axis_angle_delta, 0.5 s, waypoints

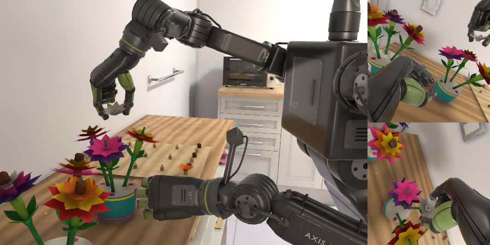R 536 32 262, -7 -30 -95, 95 26 -15, 16, tips 15 25 124, 15 69 126, 6 43 74, -10 41 66, -22 39 60. L 448 142 130, 30 -87 -40, -95 -25 -16, 11, tips 15 -34 124, 21 -60 125, 4 -60 125, -12 -60 122, -28 -62 109. Base. Camera 442 786 419, -7 -97 -23, -100 7 1

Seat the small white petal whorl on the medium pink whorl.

right position: 2.0 5.6 -3.1; rotation: -0.05 0.13 0.99 14.1; thumb: 0.0 0.0 0.1; index: 0.1 -0.1 0.0; middle: 0.0 0.0 -0.1; ring: 0.0 0.0 0.0; little: 0.0 0.0 -0.1
left position: 0.0 0.0 0.0; rotation: 0.94 -0.05 -0.35 0.1; gripper: 1.1; thumb: 0.0 0.0 0.0; index: 0.0 0.0 0.0; middle: 0.0 0.0 0.1; little: 0.0 0.0 0.0
base: 0.0 0.0 0.0
